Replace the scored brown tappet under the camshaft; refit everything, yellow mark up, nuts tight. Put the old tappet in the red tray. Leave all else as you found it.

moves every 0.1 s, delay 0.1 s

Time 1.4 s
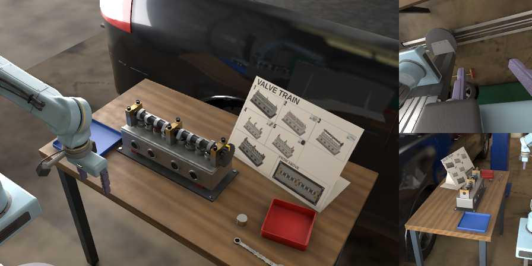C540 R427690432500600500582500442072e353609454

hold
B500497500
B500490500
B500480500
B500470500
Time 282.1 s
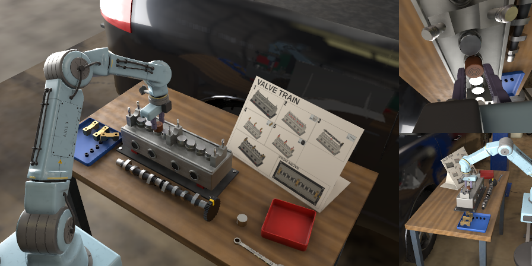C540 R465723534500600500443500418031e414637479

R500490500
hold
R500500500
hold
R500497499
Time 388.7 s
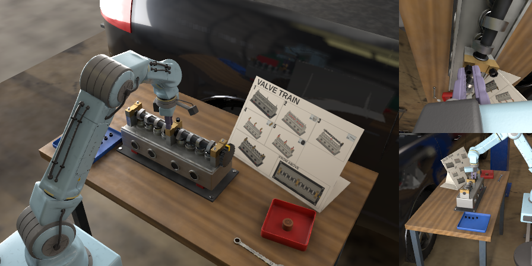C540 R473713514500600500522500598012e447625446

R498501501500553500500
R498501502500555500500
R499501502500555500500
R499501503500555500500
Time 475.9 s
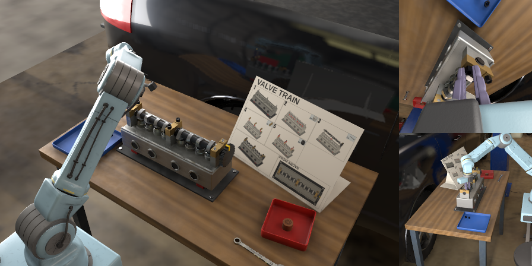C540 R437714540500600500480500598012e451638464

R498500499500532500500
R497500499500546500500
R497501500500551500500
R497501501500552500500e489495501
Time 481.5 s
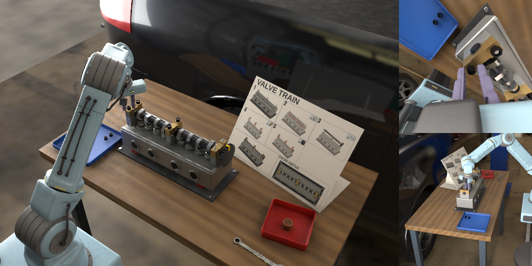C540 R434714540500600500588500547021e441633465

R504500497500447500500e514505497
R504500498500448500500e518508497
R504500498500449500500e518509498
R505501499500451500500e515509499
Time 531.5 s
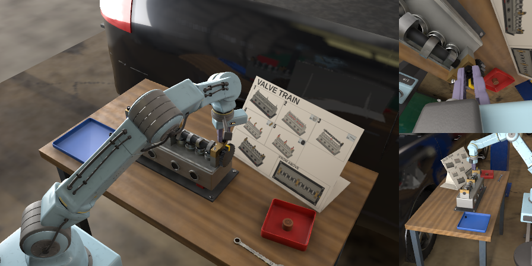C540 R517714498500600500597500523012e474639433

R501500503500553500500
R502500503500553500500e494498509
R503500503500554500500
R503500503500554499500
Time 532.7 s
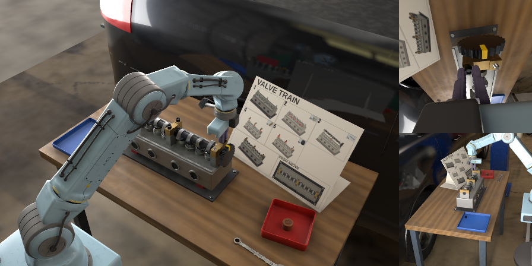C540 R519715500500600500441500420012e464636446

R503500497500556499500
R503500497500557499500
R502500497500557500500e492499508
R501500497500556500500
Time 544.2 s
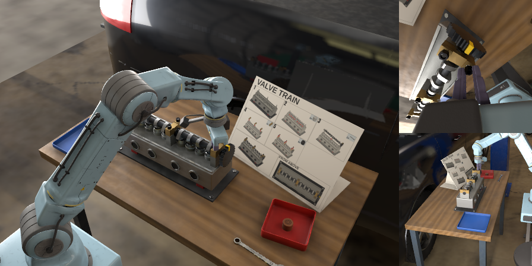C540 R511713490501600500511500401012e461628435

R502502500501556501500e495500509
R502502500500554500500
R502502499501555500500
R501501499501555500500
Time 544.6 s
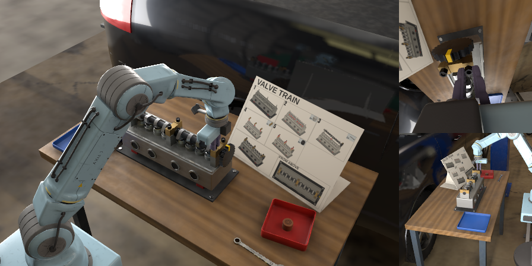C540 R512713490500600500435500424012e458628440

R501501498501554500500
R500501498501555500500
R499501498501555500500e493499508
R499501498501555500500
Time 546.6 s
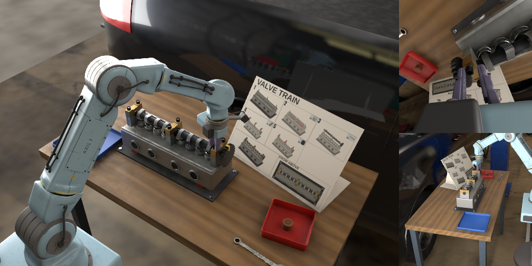C540 R513714487500600500438501578021e449627450

R503500503500446501500
R502499504500444501500
R501500505500445500500
R500500505500444500500
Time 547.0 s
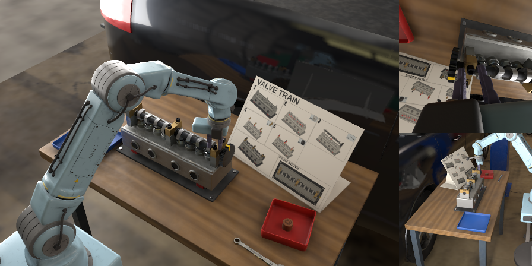C540 R514714489500600500400500499021e455628444

R499500505499445500500
R498500505499444500500
R497501504500445500500e510501488
R496500503500445500500e510501487
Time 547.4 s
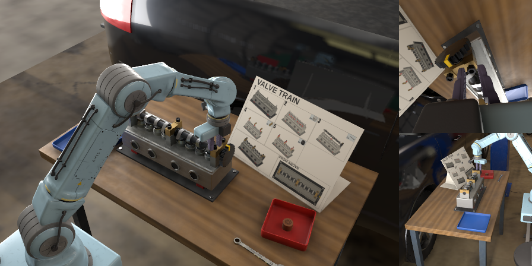C540 R513714491500600500426500432021e457628442

R496500502500444500500
R495500502499445500500
R495500500499444500500
R495500499500444500500
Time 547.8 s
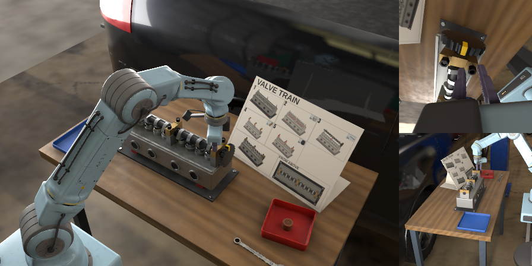C540 R511714492500600500501500400021e461629437

R495500498500445500500
R496500497500445500500e509501486
R496500496499445500500e510502485
R497500495499445500500
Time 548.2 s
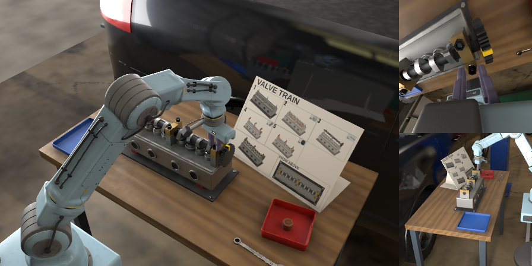C540 R509713490500600500582500442021e465629430

R498500496500446500500
R499500496500447500500
R501500495500447500500
R501500495500448500500e511506487
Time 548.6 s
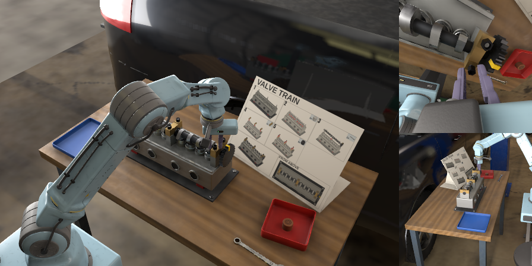C540 R509713489500600500598500519021e468630425

R502501495500448500500e512507486
R503501496500448500500e513509487
R503500499499459500500e512509490
R503500501500475500500
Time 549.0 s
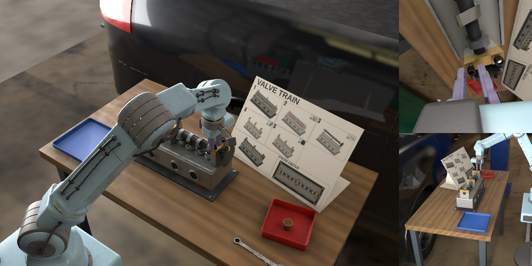C540 R510713487500600500560500580021e473634420

R502500502500488500500
R501500501
hold
hold
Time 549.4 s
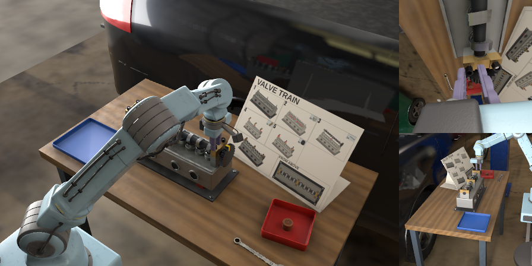C540 R510713487500600500551500586021e474635419

R500500500500500500479
hold
hold
hold
hold
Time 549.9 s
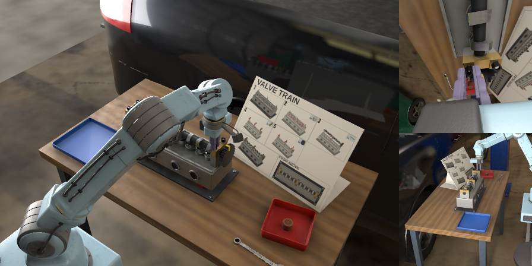C540 R510713487501600500551500586013e474635419

hold
R499500500500507500500
R499500501500526500500
R498500501501544500500
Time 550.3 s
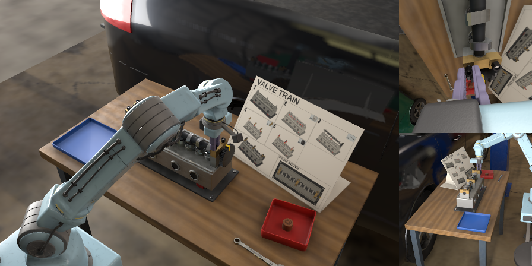C540 R510713488501600500555500584012e474635420

R498500502501551500500
R499500502500553500500e491495509
R499500503500553500500
R499500503500553500500
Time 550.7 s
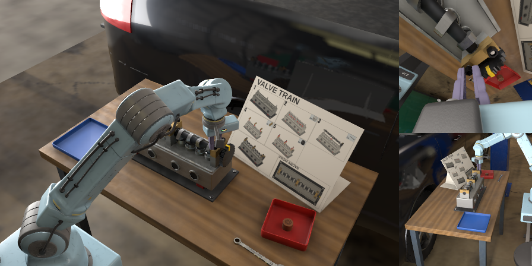C540 R510714489500600500599500517012e469632425

R500500503500553500500
R500500503500554500500
R501500502500554500500e493497509
R501500502501555500500
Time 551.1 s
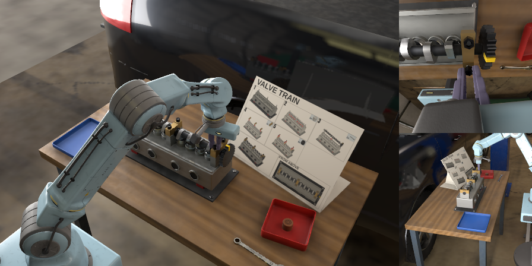C540 R510714490500600500580500440012e465630430

R502500502501555500500
R502500501500554500500
R502500501500555500500
R502500501500555500500
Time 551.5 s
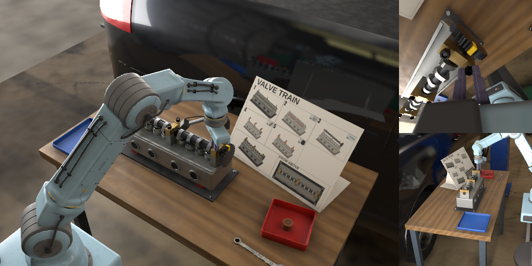C540 R511714490500600500521500402012e462629434

R502500500501554500500e494499509
R502500500501555500500
R501500499501555500500
R501500499501556500500
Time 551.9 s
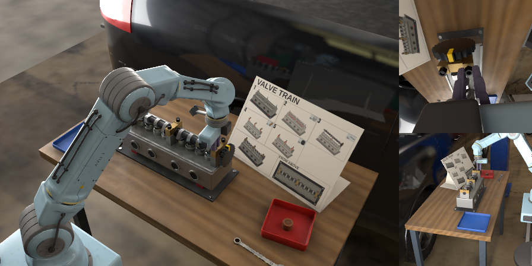C540 R513714490500600500434500425012e458628439

R501500499501555500500
R500500499501554500500e493499508
R500500499501554500500
R500500499501556500500
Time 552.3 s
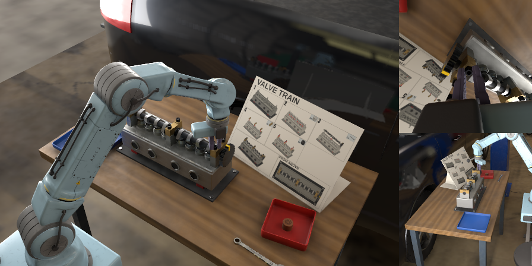C540 R513714489500600499401500488012e455628443

R499500499501557500500
R498500499501558499500
R498500499501555499500e490499509
R499500500501536499500
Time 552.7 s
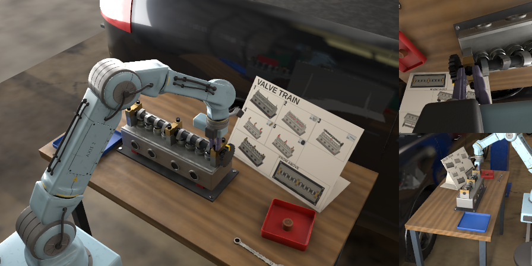C540 R512714488500600499426500568012e451627448

hold
R500500501500502500500
hold
hold
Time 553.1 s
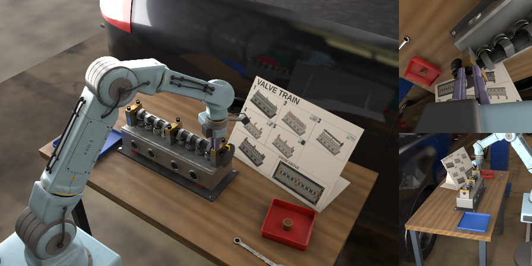C540 R512714487500600500452500588012e449627449

R501500501501499500510
R501500501501499500509
hold
hold
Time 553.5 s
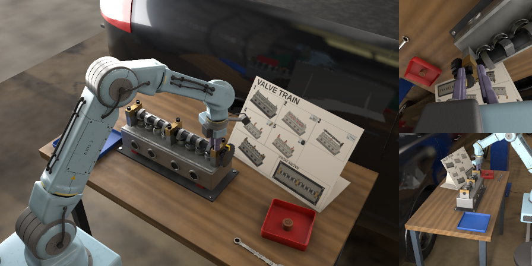C540 R512714487500600500452500588021e449627449

hold
R501500500500494500500
R502500498500487500500
R503500499500470500500
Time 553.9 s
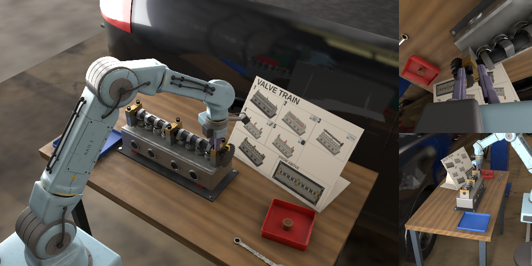C540 R513714487500600500444500583021e450627448

R503500501500454500500
R503501504500446500500
R502501505499444500500e513502489
R501500505499444500500
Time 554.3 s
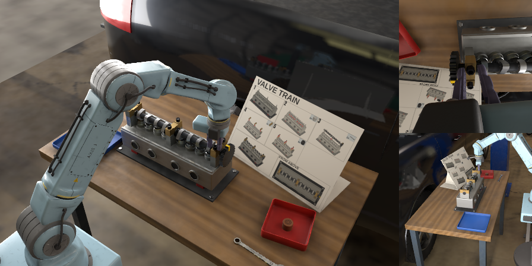C540 R514714488500600500405500532021e453628446

R501499504500444500500
R499500505500444500500
R498501504500445500500
R497501504499445500500
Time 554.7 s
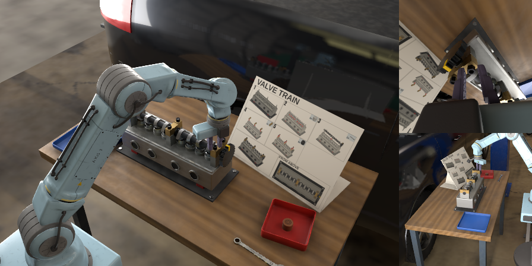C540 R513714490500600500419501442021e458628440

R496500503499445500500e509502489
R495500503500444500500e510502488
R496500501500445500500e508501489
R495500501499445500500e507501489
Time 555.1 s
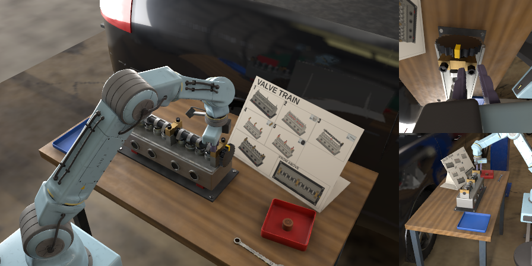C540 R512714491500600500489500401021e462629436

R495500500499445500500
R495500498500445500500
R495500497500445500500
R496500496499445500500
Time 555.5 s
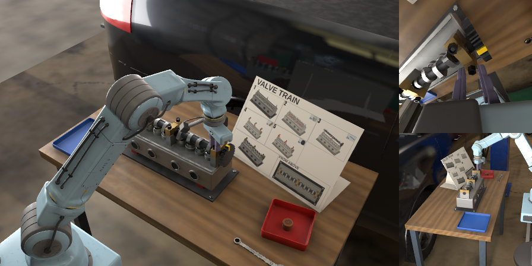C540 R509714491500600500566500425021e465629431

R498500496499445500500e509504486
R499500495500446500500
R500500495500446500500
R499500496500447500500
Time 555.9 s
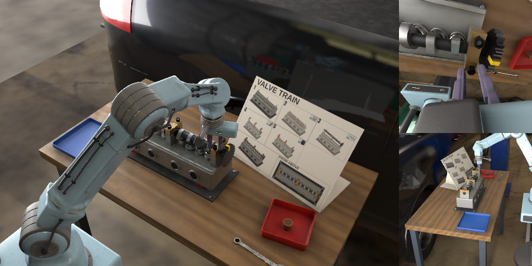C540 R509714489500600500599500487021e467631426

R501500495500447500500
R502500495500448500500e513508486
R503500497499450500500e516511486
R503500498499458500500
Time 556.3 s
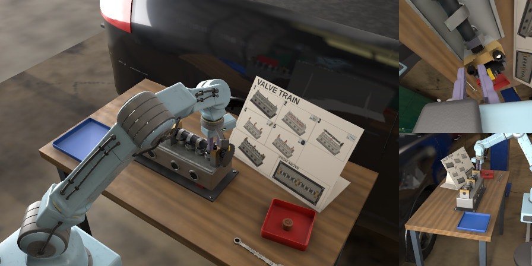C540 R509714487500600500573500569021e473634419

R503500500500472500500
R503500502500486500500
R502500502500495501500
hold
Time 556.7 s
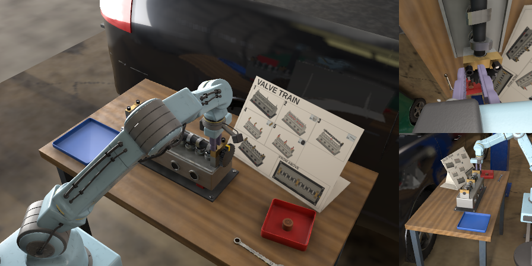C540 R511714487500600500551500586021e475636419

R500500500
hold
R500500500500500500479
hold
hold
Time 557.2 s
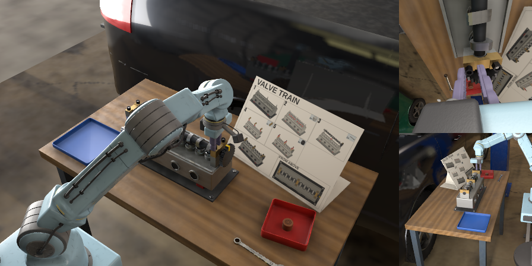C540 R510714487500600500551500586013e475636419

hold
hold
hold
R499500500500512499500
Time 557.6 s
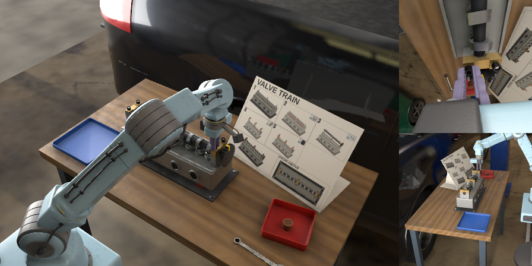C540 R511714487500600500551500586012e475636419

R498500501500533499500
R498500502500547500500
R498500502500552500500e492494508
R499500502500553500500
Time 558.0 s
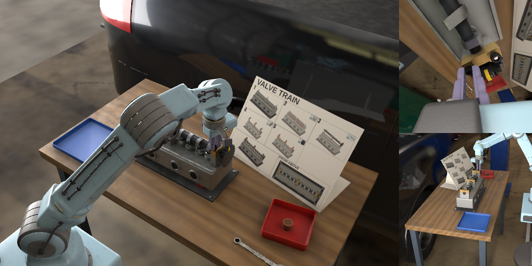C540 R510714488500600500592500540012e472633422

R499500503500553500500
R500500503500553500500
R500500503500553500500
R501500502500552500500e493497509
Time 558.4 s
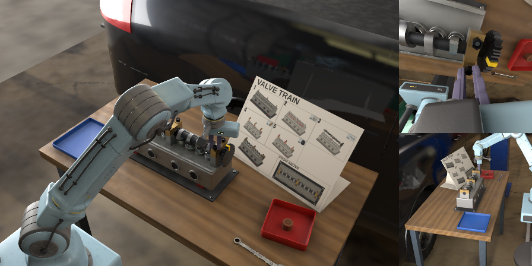C540 R510714489500600500596500472012e469632426

R501500502501553500500
R501500502501554500500
R502500501500555500500
R502500501500555500500
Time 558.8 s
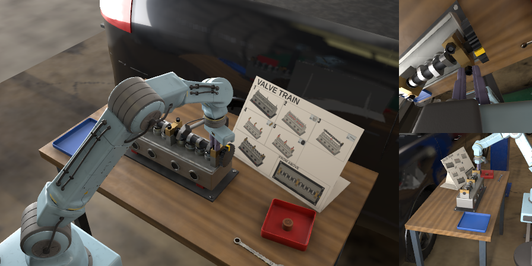C540 R511714490500600500536500407012e464629431

R502500500500555500500e494498509
R502500500500555500500
R502500499501555500500
R502500499501555500500
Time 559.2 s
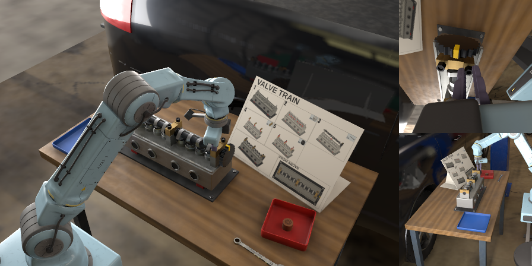C540 R512714490500600500466500406012e462629435

R502501498500555500500
R501501498500554500500
R501501497501556500500e492498507
R500501497501555500500
